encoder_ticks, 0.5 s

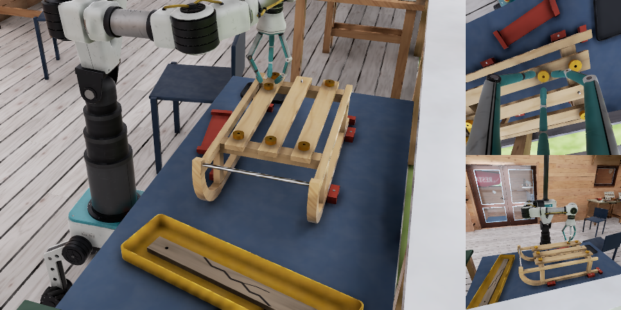R joints 99 18 -87 84 -86 95 -151, 538 40 211, 0 0 -100, 80 60 0, 40, tips 0 -26 199, 23 13 199, -23 13 199. Torso joints 291. Base. Camera 795 -1445 907, -20 82 -54, 97 24 1
3180,2258,1060,3003,1065,3132,325,40,0,-26,199,23,13,199,-23,13,199,291,0,0,2048

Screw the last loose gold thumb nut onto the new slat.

3159,2261,1049,3009,1048,3113,327,43,0,-28,199,24,14,199,-24,15,199,291,0,0,2048
